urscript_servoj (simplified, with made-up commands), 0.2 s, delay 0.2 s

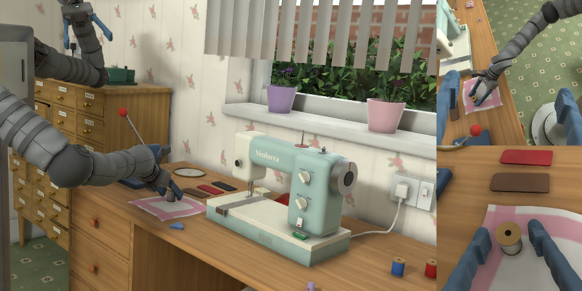R joints 54 10 -88 84 -154 37 15, 530 217 30, 36 71 -60, 89 -45 0, 50. L joints 52 61 33 142 -94 133 -39, 236 256 514, 44 -65 -61, -89 -37 -25, 124. Camera 635 -1265 527, 3 98 -21, 100 -1 7
right: servoj([0.9426, 0.1683, -1.5340, 1.4678, -2.6881, 0.6493, 0.2558])
right: rq_move(153)
left: servoj([0.9015, 1.0640, 0.5755, 2.4749, -1.6430, 2.3159, -0.6726])
left: rq_move(0)

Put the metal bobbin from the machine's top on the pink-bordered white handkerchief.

right: servoj([0.9760, 0.1952, -1.5226, 1.5419, -2.6908, 0.7090, 0.2625])
